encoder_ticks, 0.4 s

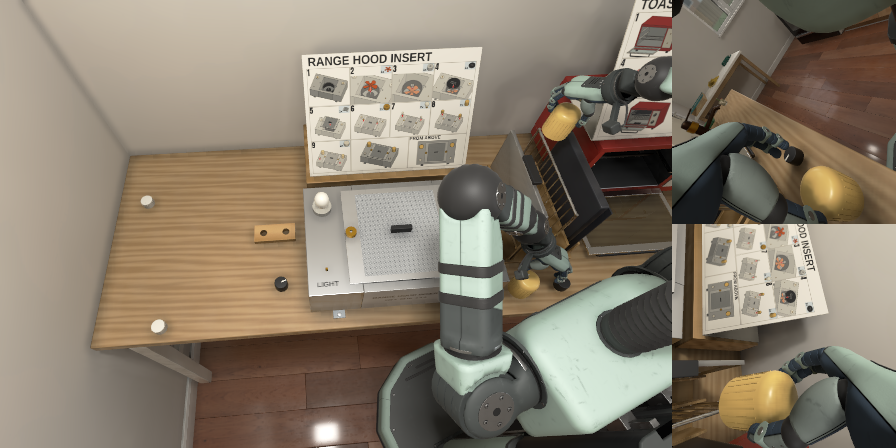R joints 165 50 51 115 72 -15 -51, 454 -281 343, 6 -22 -97, 96 27 0, 49, tips 13 8 105, 20 70 106, 5 70 105, -8 35 47. L joints 131 -11 56 118 -3 -15 -77, 213 -147 111, -1 0 -100, 57 82 -1, 70, tips 13 2 104, 20 -80 105, 5 -81 105, -9 -34 55. Torso joints 742. Base. Camera 99 439 975, 44 -21 -87, -42 -91 1
3921,2619,2625,3358,2866,1876,1472,49,13,8,105,20,70,106,5,70,105,-8,35,47,3541,1920,2687,3386,2011,1880,1170,70,13,2,104,20,-80,105,5,-81,105,-9,-34,55,742,0,0,2048

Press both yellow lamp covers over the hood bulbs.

3921,2619,2625,3358,2866,1876,1472,34,13,23,103,20,62,105,5,62,104,-8,36,47,3502,1893,2651,3365,2007,1899,1141,70,13,2,104,20,-80,105,5,-81,105,-9,-34,55,742,0,0,2048
